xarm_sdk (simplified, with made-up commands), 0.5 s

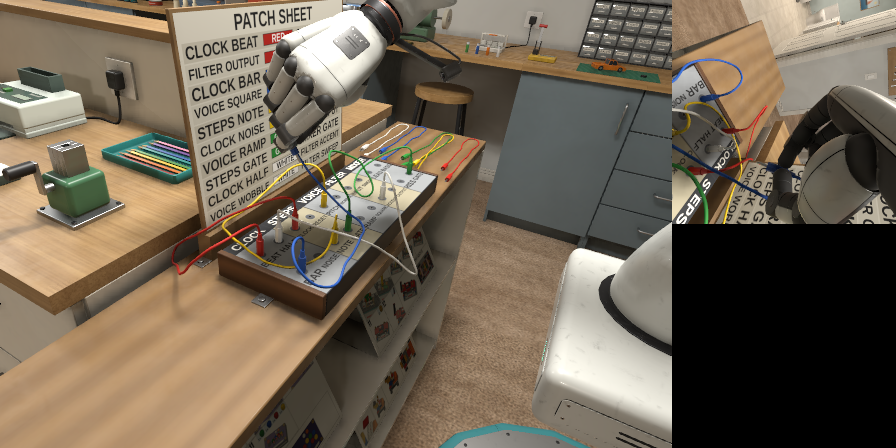R 589 76 185, 58 9 -81, -10 99 4, 0, tips 25 53 155, 27 77 157, 9 64 89, -15 61 80, -31 60 72. Base. Camera 234 579 421, 40 -76 -51, -87 -50 6
arm.set_servo_cartesian([588.9, 75.7, 184.6, 177.1, 35.8, -176.0])
arm.set_gripper_position(0)
arm.move_thumb(25.2, 53.2, 154.7)
arm.move_index(26.8, 77.5, 157.1)
arm.move_middle(9.3, 64.0, 89.4)
arm.move_ring(-14.7, 61.3, 79.6)
arm.move_little(-31.1, 59.8, 72.2)
base.move(0.0, 0.0, 0.0)

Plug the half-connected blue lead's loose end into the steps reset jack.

arm.set_servo_cartesian([593.4, 54.2, 183.4, 185.2, 39.8, -151.1])
arm.move_thumb(25.3, 61.4, 150.8)
arm.move_index(27.7, 69.0, 152.5)
arm.move_middle(9.3, 63.9, 89.5)
arm.move_ring(-15.0, 61.7, 79.4)
arm.move_little(-30.5, 59.3, 72.4)
